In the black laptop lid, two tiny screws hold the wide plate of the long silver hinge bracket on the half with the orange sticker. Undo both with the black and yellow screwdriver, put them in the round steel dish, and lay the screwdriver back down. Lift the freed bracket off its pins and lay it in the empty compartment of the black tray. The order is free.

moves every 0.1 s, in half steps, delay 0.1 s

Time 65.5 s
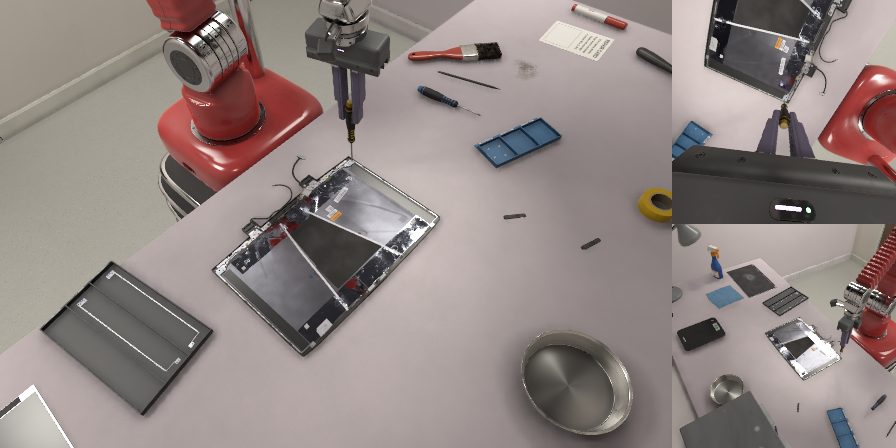C554 R500648417500600503405499531017

R497504501501402498500
R497504501500400500500
R497504501500398500500
R498504499502398501500
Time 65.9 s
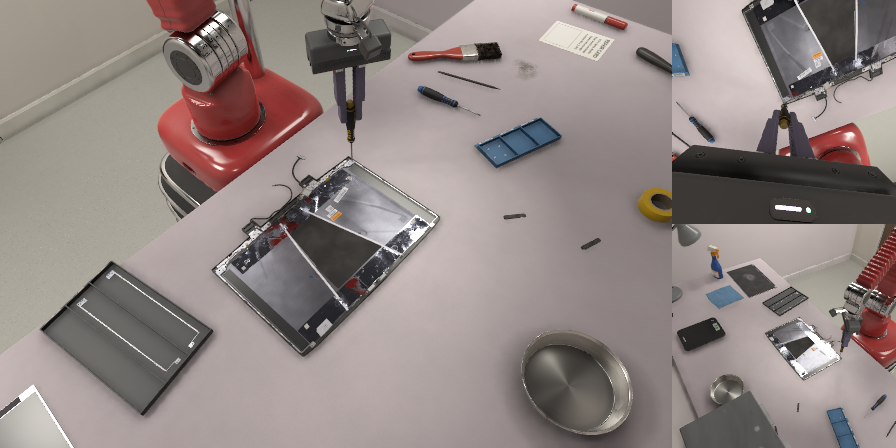C554 R499648417498600503409500459017

R498504499502422501500
R497504501500462500500
hold
R499504502500498500500
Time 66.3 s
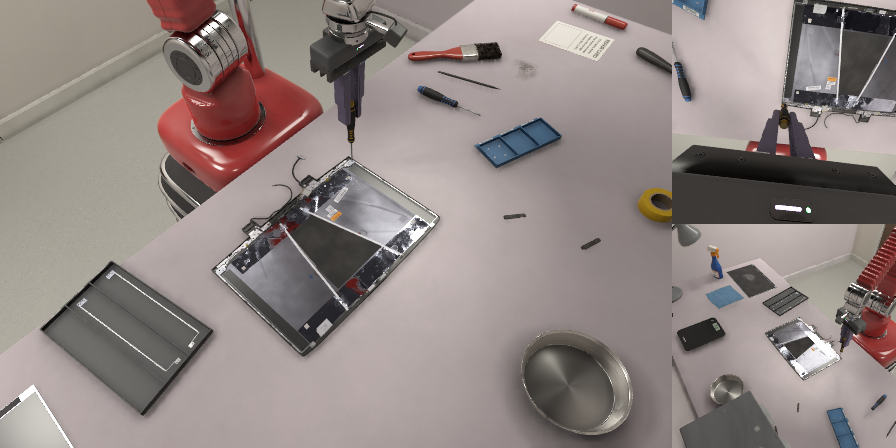C554 R499648417498600502429500430017

hold
R500498500
R500488500
R500484500500522500500
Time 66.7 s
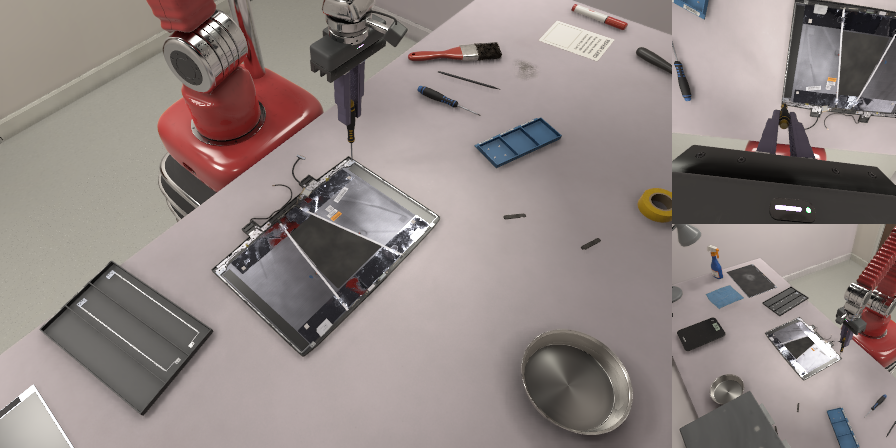C554 R499647417497600502429500430017

R501488503500562500500
R502494501500590500500
R502496501500598500500
R502496501500598500500
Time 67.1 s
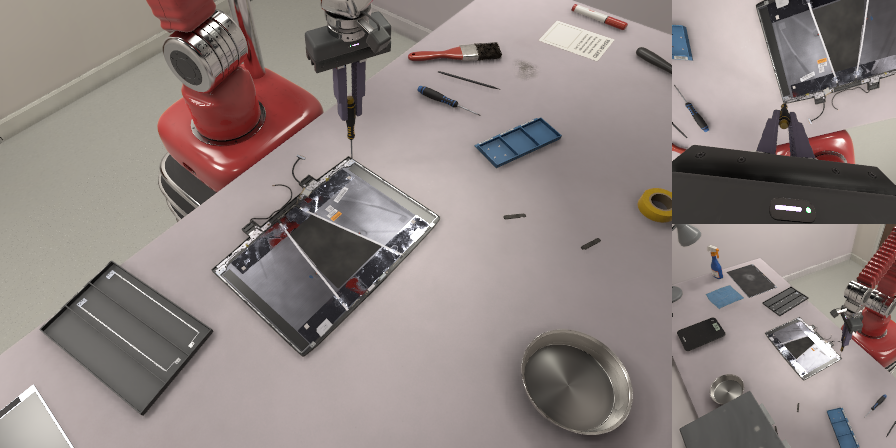C554 R500646417499600504402500480017

R500498500500596500500
R501498498500594500500
R503498499499594502500
R502498501499594502500
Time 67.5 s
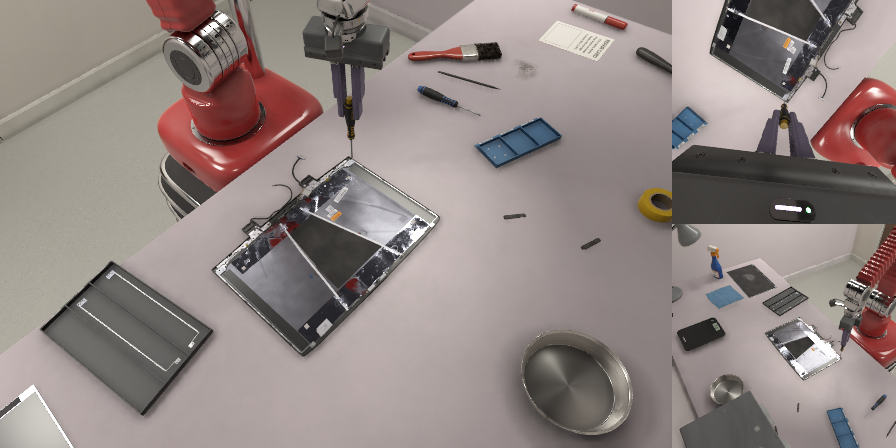C554 R500646417501600503413499550017

R500498500498594499500
R501496498498594499500
R501498498500592500500
R501498498500590500500
